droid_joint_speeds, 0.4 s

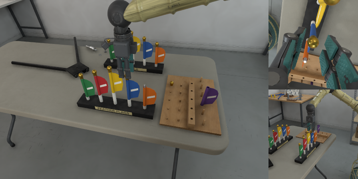R joints 129 26 53 93 125 74 2, 776 -85 986, 0 -1 -100, 75 -66 0, 38. Torso joints 496. Camera 235 129 1394, 68 -31 -66, -45 -89 -5

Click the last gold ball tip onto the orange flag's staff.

[0.08, 0.17, -0.02, -0.06, 0.00, 0.16, -0.19, 0.66, 0.000]
